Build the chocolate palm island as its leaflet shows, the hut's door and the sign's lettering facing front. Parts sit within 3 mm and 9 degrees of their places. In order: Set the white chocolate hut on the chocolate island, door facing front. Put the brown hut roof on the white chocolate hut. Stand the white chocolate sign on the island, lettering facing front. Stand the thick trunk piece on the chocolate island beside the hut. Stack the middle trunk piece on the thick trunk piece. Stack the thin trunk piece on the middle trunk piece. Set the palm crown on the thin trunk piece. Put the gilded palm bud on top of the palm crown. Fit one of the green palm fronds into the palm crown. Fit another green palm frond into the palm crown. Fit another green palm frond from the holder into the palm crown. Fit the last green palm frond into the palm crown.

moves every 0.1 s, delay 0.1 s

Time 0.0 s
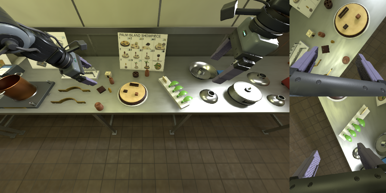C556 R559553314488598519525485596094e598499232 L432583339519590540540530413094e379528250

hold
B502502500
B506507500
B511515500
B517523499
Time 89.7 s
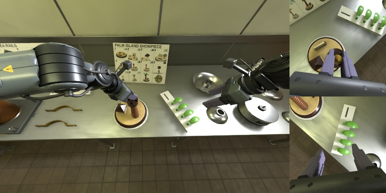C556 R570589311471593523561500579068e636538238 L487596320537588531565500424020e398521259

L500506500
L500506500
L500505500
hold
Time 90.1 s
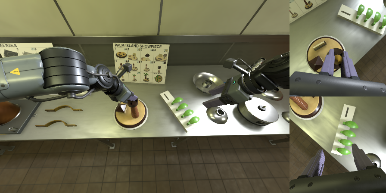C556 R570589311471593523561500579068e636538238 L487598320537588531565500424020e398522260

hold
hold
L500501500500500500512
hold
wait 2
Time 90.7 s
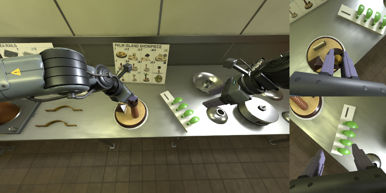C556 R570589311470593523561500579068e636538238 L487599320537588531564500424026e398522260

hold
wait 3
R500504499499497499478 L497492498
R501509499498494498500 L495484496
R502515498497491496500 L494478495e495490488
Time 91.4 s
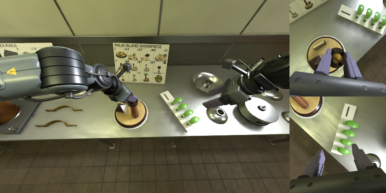C556 R570590310471593521559500581068e636538238 L486597319537588531564500424032e398522260

R502519497497488495500 L491477495499499500500e495489486
R502523497497486493500 L480480495499495500500
R503524497496485492500 L467485495500491500500
R503525497496484492500 L456491495500490501500
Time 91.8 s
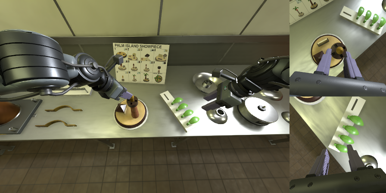C556 R573602304476596512543500590046e635540237 L481590312535588532568500427032e395521248

R503525497497484493500 L449497496499490501500
R504525497498484492500 L447501496499489501500e471511474
R504525498499484492500 L447503496500489500500e472513472
R504524498499484492500 L448504497500490500500e472521477
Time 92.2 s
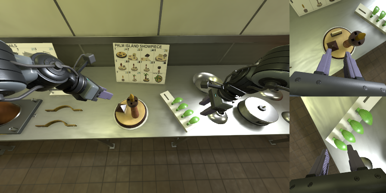C556 R574613303486599503519500598046e631539243 L459589310529588537579500439032e383525237

R504524498499485491500 L447505497499490501500e473527481
R504524499500485491500 L447505497499490501500
R504525499500484492500e489497512 L447504497499490501500
R504525499501484492500 L447504496499490501500
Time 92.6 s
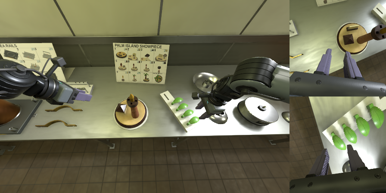C556 R575621307498600500495500600046e625536254 L434588313523588541587499452032e369533232

R504524500502484491500 L448504497500490501500
R504524499502484491500 L453504497500490501500
R504523500502485492500 L460503497499492501500
R504520501502486493500 L471502498499494501500
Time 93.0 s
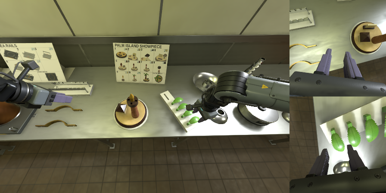C556 R576632307511599503471500596046e621536260 L413590312516589543594500465032e362543223

R504518501503488494500 L481501500500496501500
R503513501502491496500 L491501500e499501496
R502508501501494498500 L497500500500499500500e500498497
R501504501
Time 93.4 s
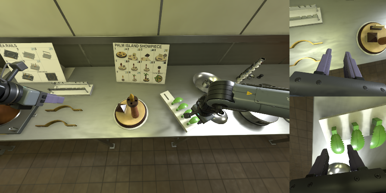C556 R578639308518598509456500590046e618538263 L405591311514589543595500469032e360547220

hold
hold
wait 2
R502505501500500499500
R504510502500501499500
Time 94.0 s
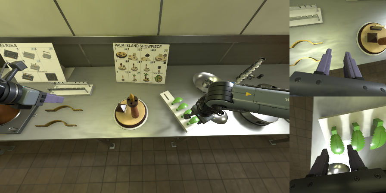C556 R578640308518598509454500589046e619538263 L405590311514589543595500470032e360546220

R504513501
R504513501
R503512501
R502509501
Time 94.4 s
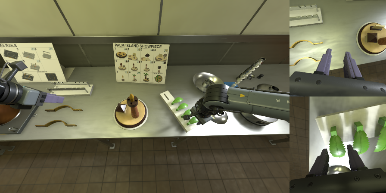C556 R580645308519598509455500589046e618541265 L405590311514589543595500470032e360546220

R501505501
hold
hold
R500500500500500500484
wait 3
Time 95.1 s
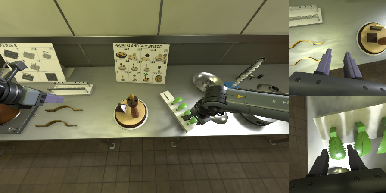C556 R580647309519598509455500589046e618542265 L405590311514589543595500470032e360546220

hold
hold
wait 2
R500493500
R500487500
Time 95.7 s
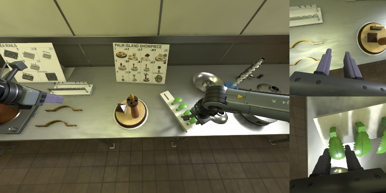C556 R580647309519598509455500589037e618542265 L405590311514589543595500470032e360546220

R500485500500501500500e499490496
R499485500500503500500
R495485499500508500500
R489485497500513500500
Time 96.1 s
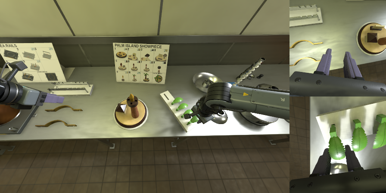C556 R580642309519598509456500590037e618539264 L405590311514589543595500470032e360546220

R483485494500516500500
R478484493500517499500 L500500500
R474485492500518499500
R472487491500519500500e476485510
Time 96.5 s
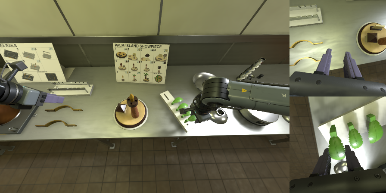C556 R573635306521598505478500598037e613535266 L405591311514589543595500470032e360546220

R471489490499519500500e473481508
R470489490500519500500e473484508
R468489490500519500500e473484506
R468489490500519500500e473485505
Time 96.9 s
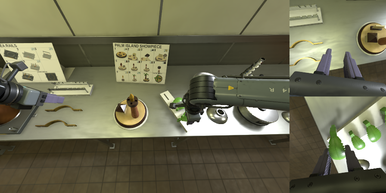C556 R560629302522598499507500600037e602529270 L405591311514589543595500470032e360546220

R468489491499519500500e477492506
R468489491499519500500e477491504
R468490490500519500500e475488502 L500500500
R468490490500519500500e478492503
